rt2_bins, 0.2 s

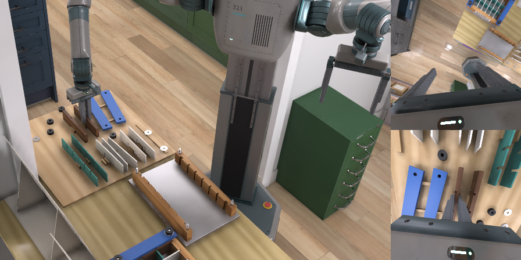R 312 -595 907, 0 0 -100, 82 -57 0, 11. L 577 357 1454, 0 0 -100, 0 -100 0, 128. Base. Camera 1837 224 2320, -74 -17 -65, -28 96 7

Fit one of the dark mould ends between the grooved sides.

0 129 131 159 128 128 131 255 128 128 128 128 128 128 0 128 128 128
